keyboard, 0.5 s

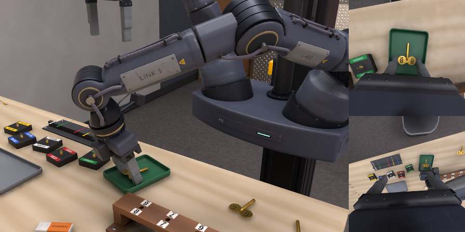R -148 123 783, 0 100 0, 73 0 -68, 110. L -101 406 636, 23 95 20, 66 0 -76, 49. Camera 424, 0 39 92, 100 0 0

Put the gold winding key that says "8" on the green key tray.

L> d1 z15
